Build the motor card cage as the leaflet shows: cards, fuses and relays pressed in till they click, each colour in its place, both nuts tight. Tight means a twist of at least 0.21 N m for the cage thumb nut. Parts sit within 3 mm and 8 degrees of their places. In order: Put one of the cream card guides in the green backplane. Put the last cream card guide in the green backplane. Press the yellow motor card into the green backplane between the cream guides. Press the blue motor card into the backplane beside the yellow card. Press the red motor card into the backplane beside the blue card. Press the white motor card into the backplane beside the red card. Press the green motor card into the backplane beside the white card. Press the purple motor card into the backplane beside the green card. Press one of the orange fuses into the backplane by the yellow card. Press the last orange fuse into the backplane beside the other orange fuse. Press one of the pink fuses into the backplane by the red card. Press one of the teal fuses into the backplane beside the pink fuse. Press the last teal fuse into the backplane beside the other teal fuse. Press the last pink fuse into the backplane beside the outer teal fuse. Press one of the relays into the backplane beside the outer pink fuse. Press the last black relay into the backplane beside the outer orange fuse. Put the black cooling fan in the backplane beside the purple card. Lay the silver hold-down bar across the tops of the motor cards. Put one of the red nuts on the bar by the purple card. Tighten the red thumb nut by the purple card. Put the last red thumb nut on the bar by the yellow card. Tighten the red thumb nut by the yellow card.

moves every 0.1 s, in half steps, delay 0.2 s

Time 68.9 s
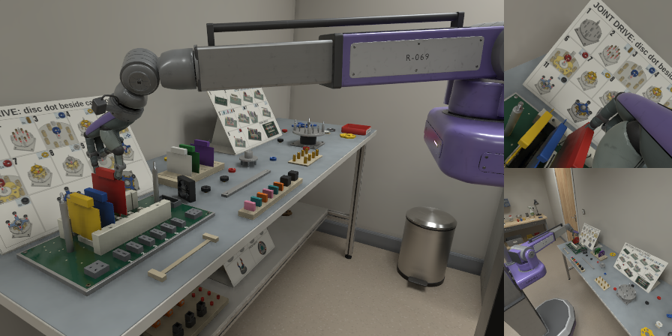C518 R424559425502600499413502549028t516512622i516577623m507532570r492528564l483531556e474506418

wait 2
R502496502502502498500
R499498504504504499500
R500502502
R504504501
R504506502
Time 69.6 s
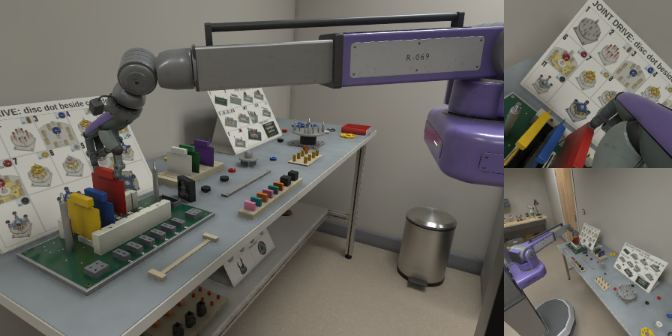C518 R423559425503600501414502551028t516512622i516577623m507532570r492528564l483531556e473506417

R502508502500502500500
R502506500
R502500500500500500500
hold
